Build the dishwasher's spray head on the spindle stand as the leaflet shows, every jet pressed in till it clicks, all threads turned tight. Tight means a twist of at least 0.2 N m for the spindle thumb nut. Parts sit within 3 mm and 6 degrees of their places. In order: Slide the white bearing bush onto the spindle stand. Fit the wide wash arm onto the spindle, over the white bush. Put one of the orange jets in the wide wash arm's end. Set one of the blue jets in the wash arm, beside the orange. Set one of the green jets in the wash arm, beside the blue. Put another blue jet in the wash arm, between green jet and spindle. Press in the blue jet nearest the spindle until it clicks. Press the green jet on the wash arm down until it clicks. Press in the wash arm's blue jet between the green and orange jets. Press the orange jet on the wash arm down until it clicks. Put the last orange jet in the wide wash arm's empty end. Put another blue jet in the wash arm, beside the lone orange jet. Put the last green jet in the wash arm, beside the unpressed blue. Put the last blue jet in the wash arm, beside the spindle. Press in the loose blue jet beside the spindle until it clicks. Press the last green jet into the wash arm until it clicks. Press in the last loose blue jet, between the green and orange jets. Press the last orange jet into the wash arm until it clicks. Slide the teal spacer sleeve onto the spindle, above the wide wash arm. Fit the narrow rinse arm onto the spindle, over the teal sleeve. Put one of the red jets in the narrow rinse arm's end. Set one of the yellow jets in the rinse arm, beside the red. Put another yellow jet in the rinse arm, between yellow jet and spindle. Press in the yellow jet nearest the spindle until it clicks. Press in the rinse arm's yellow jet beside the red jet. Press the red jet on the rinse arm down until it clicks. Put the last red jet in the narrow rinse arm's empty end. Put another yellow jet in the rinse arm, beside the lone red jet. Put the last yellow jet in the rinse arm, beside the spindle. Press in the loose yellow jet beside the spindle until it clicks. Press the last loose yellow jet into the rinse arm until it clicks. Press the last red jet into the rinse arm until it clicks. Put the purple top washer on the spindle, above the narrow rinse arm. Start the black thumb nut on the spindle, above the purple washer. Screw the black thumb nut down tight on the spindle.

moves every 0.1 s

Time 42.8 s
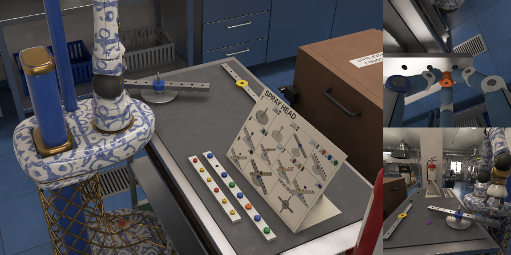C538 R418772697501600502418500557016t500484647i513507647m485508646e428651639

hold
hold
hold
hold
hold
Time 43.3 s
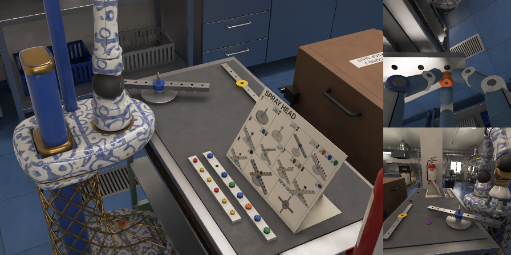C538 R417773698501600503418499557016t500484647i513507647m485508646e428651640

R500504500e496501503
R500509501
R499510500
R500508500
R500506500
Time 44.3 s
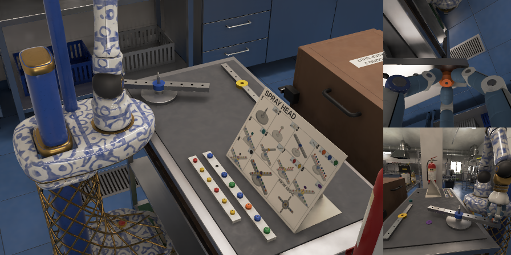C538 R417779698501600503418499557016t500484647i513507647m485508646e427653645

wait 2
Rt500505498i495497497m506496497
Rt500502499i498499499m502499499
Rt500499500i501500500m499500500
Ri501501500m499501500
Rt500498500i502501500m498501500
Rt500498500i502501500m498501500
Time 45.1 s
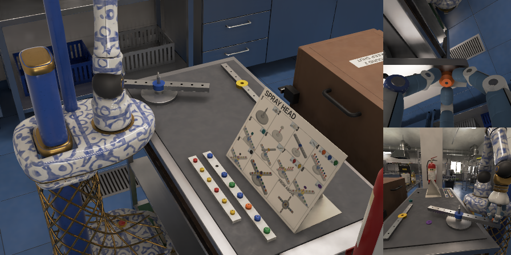C538 R417779698501600503418499557020t500482647i515508647m483509647e427653646

Rt500494500i505503500m496502500
Ri505503500
Ri504503500
Rm499501500
R500498500
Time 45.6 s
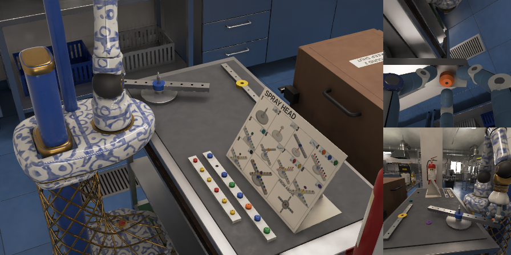C538 R417779698501600503418499557031t500476647i520512647m479511647e427653646

R500492500
R500485500
R500478499
R500474499
R500482499
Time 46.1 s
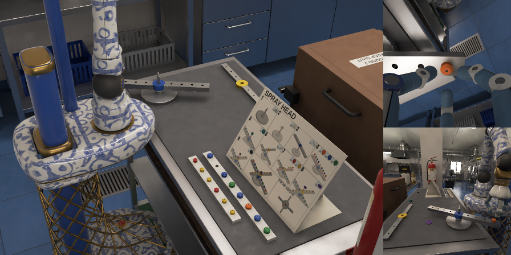C538 R417770698501600503418499557032t500476647i521512647m479512647e427651638

hold
R500500501
hold
R504499499
R520494495500502500500
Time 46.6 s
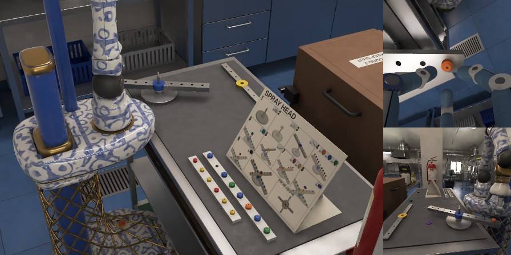C538 R417769698501600503418499557032t500476647i521512647m479512647e427650637

R538490490500504500500
R549488485500505500500
R552488483499505500500
R551489481499506500500
R551490479499507500500
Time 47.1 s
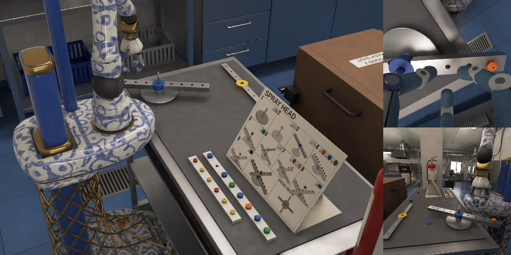C538 R441763690500600503424498564032t500476647i521512647m479512647e429648627

R550491477499506499500
R549493475499506499500
R548495472499507499500
R547497469499507499500
R545499467499506499500
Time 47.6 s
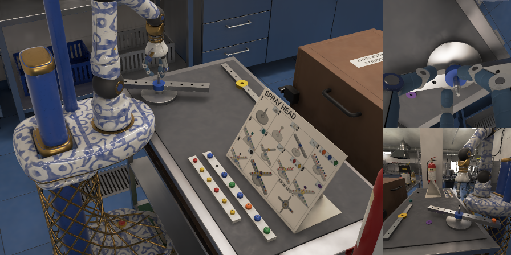C538 R467760676500600502432498573032t500476647i521512647m479512647e431647621

R543501464499506499500
R540503462499506499500
R538505460499506500500
R536508457498506500500
R533510456498505499500
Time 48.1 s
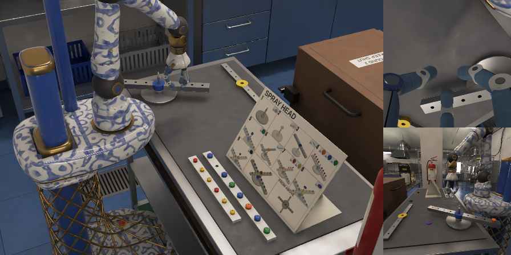C538 R489762655499600502440498580032t500476647i521512647m479512647e435648620

R530511454499504499500
R528512453499504499500
R526513452499504499500
R523515452499504499500
R521516450
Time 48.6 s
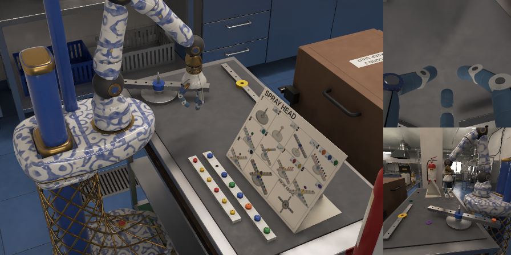C538 R503769630500600502447498585032t500476647i521512647m479512647e444649621

R520516450498502499500
R518517449498502500500
R516518450499502500500
R515518450e531512494
R514518451499501499500
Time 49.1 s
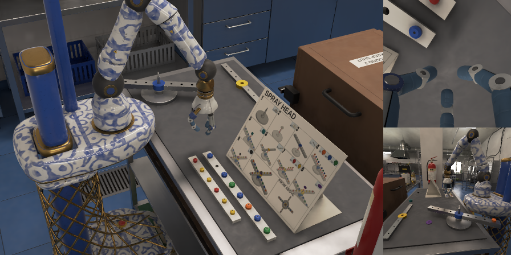C538 R512778603499600501449498586032t500476647i521512647m479512647e460654619

R512516455
R509513463
R505508479
R502503493
hold
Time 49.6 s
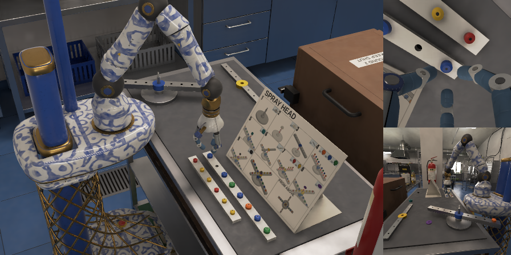C538 R516784588500600501450499586032t500476647i521512647m479512647e469659613

hold
R500509500
R500517500
R500517500
R500513500
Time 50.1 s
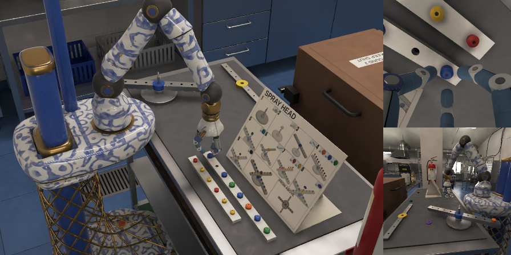C538 R516789588500600500450500586032t500476647i521512647m479512647e473661613

R500511500
R500509500
R500505500
hold
R500500500
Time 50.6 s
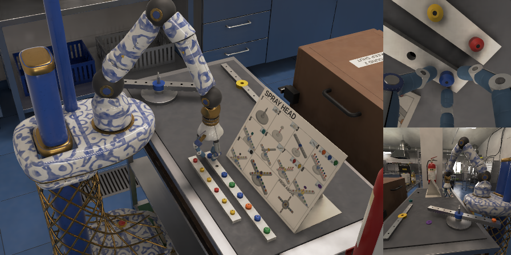C538 R516793588500600500450500586032t500476647i521512647m479512647e476663612

hold
Rt500504500i497498500m503498500
Rt500506500i495497500m505497500
Rt500506500
Rt500506500i495497500m505497500
Rt500506500i495497500m505497500
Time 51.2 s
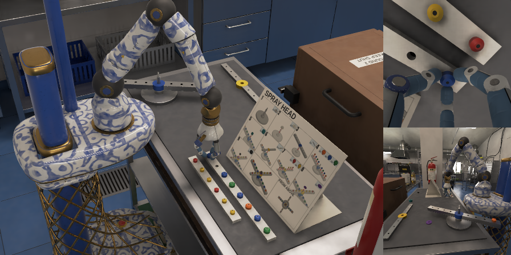C538 R516793588500600500450500586019t500483647i515509647m484509647e476663612

Rt500504500i495497500m505497500
Rt500503498i496498498m504498498
Rt500506496i492495495m508495495
R500500500t500508496i491495494m509495494
R500496500t500507497
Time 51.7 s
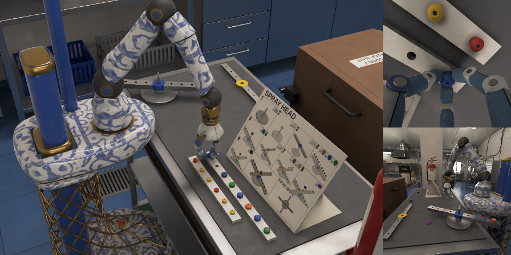C538 R516793588500600500450500586016t500485647i514508646m486508647e475663612

R500491500i492495496
R500485500
R500481500
R499478500
R499477500
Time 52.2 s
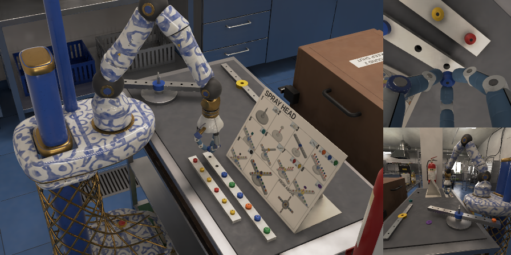C538 R516783588500600500450500586016t500485647i514508646m486508646e469659613

R500485500
hold
hold
hold
R496495519
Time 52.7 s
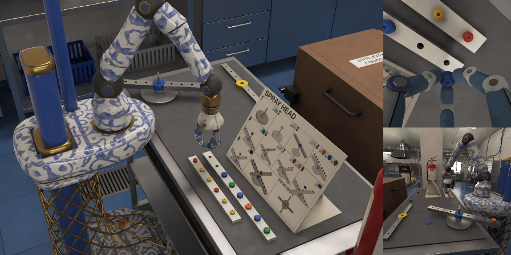C538 R516781588500600500450500587016t500485647i514508646m486508646e467657613

R491491538500499500500e482491517
R487489547500497500500e477490519
R487488548500497500500
R486488548500496501500
R484488548501496501500
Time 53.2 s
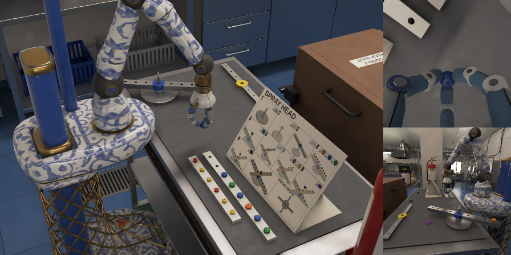C538 R509774614500600500445500584016t500485647i514508646m486508646e455652621

R483488548501495500500
R482488546501495500500
R480488546500495501500
R479488545500494501500
R477489545501494500500
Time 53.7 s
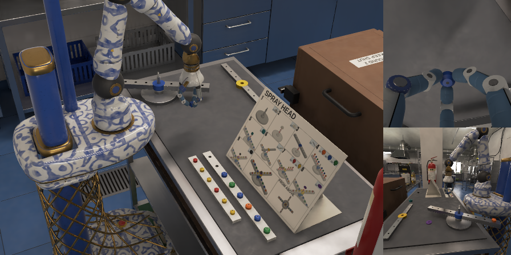C538 R498768639501600499437501578016t500485647i514508646m486508646e442649622

R475489543501494500500
R473490542501494501500
R471491542501494501500
R469491541501494501500
R468493539501494501500
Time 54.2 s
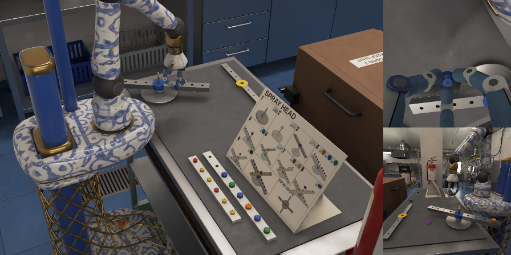C538 R483763661501600499429501570016t500485647i514508646m486508646e435648621

R466495537501494501500
R463496536501494500500
R461498534501494500500
R460501532501494501500
R458504530501495501500
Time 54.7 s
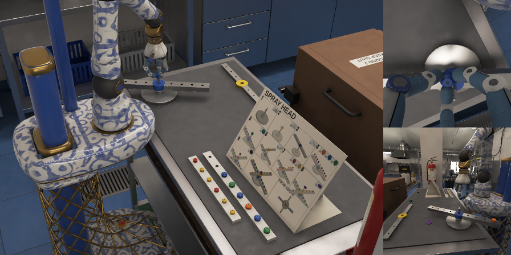C538 R462762679501600500422501562016t500485647i514508646m486508646e432648623

R457506528500496501500
R456508526500497501500
R455511525501497501500
R456514523
R457516520501498501500
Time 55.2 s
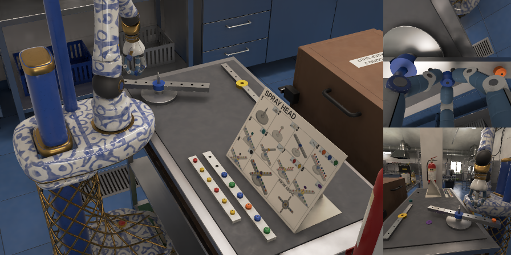C538 R439768692502600500419502558016t500485647i514508646m486508646e431649632

R462516517
R470514513
R482509507
hold
hold
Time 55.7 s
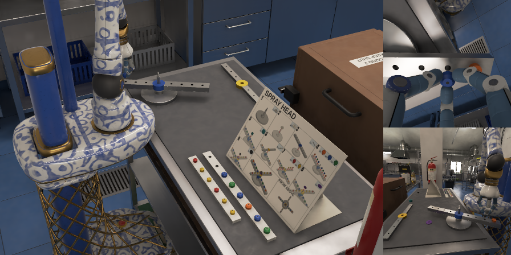C538 R428773697501600500418501558016t500485647i514508646m486508646e430651640

Rt500507497m508496497
R500501500500500501500
R500504501e497501504
R500508501
R500509501
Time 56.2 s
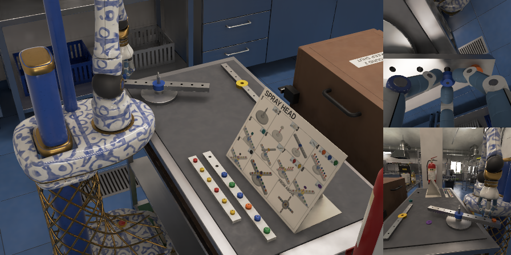C538 R428775697500600500418500558016t500485647i514508647m486508647e429652641

R500509500
R500507499
R500506500
R500506500
R500506500
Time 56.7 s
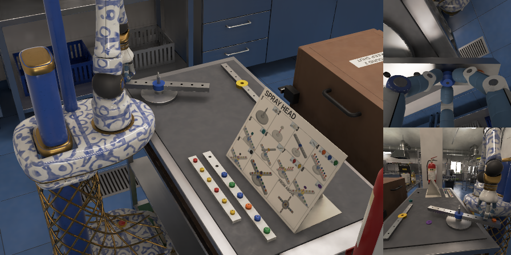C538 R428779697500600500418500557016t500485647i514508647m486508647e430653645

hold
R500501500
hold
hold
Rt500505498i494496497m507497497
Rt500502499i498499499m502499499
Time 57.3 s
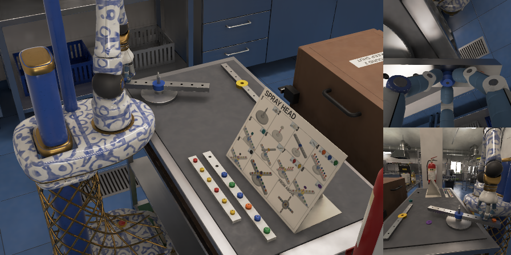C538 R428780697500600500418500558017t500485647i514508647m486508647e430653645

Rt500499500i501500500m499500500
Rt500499500i501501500m499501500
Rt500498500i501501500m498501500
Rt500498500i502501500m498501500
Rt500494500i505503500m496503500
Rt500494500m496503500
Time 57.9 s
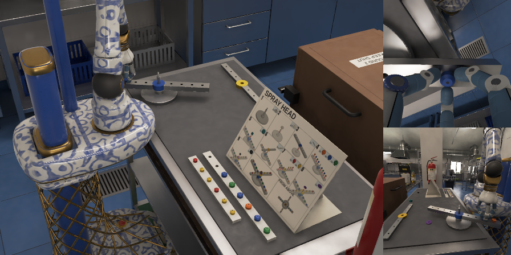C538 R428780697500600500418500558024t500481647i518510647m482510647e430653645

hold
hold
R500499500
R500494500
R500488500
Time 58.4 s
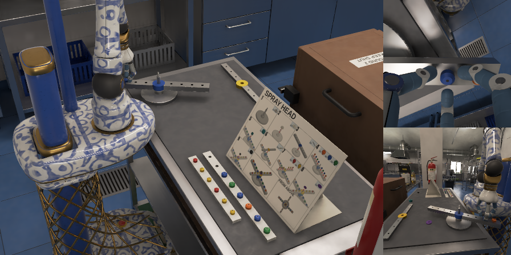C538 R428778697500600500418500558032t500476647i521512647m479512647e430653644

R500482500
R501476499
R501472499
R500471499
R500482500
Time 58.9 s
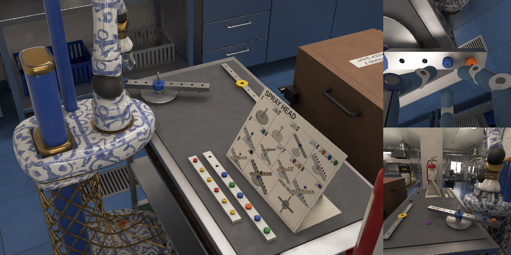C538 R428764697500600501418500558032t500476647i521512647m479512647e428650634

R500494500
hold
hold
R500500500
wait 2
R500501500
hold
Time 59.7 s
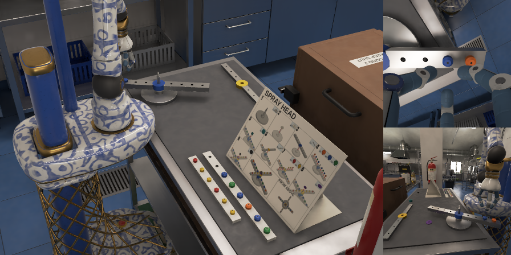C538 R428764697500600500418500558032t500476647i521512647m479512647e428649634

hold
R500499500
B500499500
B500493500
B500481500
B500468500
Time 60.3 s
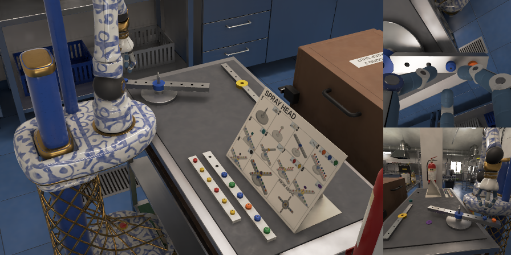C538 R430764692500600500418500558032t500476647i521512647m479512647e430649630

B500459500
B500454499
B500455499
B500459500
B500469500
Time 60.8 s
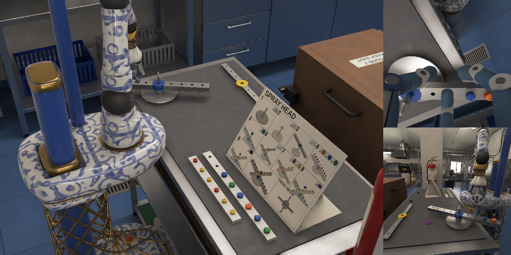C538 R440764671500600500418500558032t500476647i521512647m479512647e440649610

B500481500
hold
hold
hold
hold
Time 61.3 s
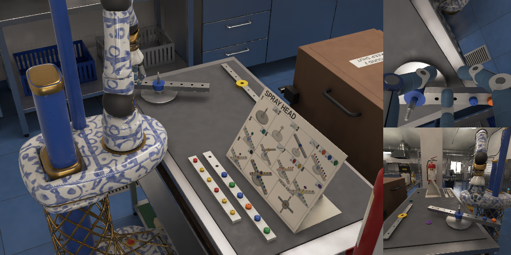C538 R441764669500600500418500558032t500476647i521512647m479512647e442649606

R520502493
R540504488
R549505482500501500500
R549505479500502500500
R548505476500503499500
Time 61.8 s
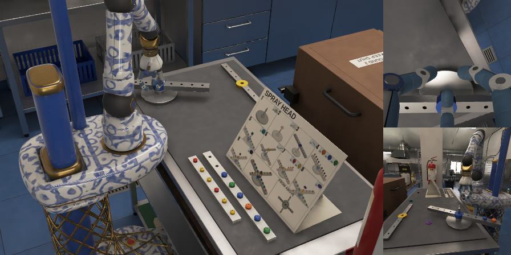C538 R463767661499600501419499559032t500476647i521512647m479512647e445649603

R547505472500503499500
R545505470499504499500
R544505467499505499500
R542505465499505499500
R540505462500505500500
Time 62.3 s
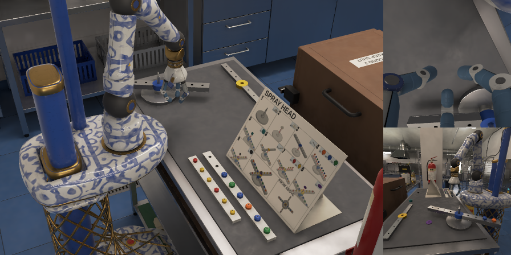C538 R486770643499600501424499565032t500476647i521512647m479512647e449649599

R538505461500505500500
R536505460499506499500
R535505457499506499500
R533505456499506499500
R530506455499506499500
